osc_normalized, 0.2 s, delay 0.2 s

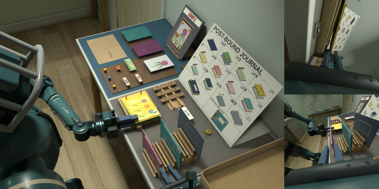R 440 -184 125, 1 95 -30, 100 1 4, 18. L 457 109 48, 99 -15 2, -1 10 100, 13. Base. Camera 146 -652 1021, 29 64 -71, 92 -40 0

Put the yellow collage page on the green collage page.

[0.000, 0.000, 0.000, 0.000, 0.000, 0.000, 0.68, -0.027, -0.125, 0.012, 0.000, 0.000, 0.000, 0.76, 0.000, 0.000, 0.000]
